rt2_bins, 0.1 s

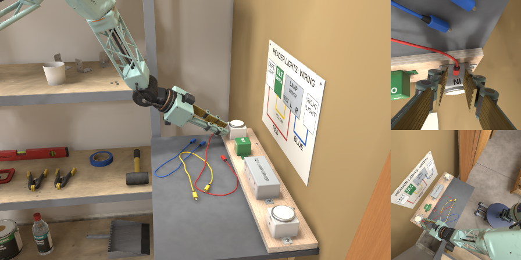R 945 620 62, 83 13 -55, 2 96 26, 32. Camera 694 -598 689, 11 88 -46, 99 -12 0

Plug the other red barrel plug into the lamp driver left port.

0 126 127 133 128 128 128 209
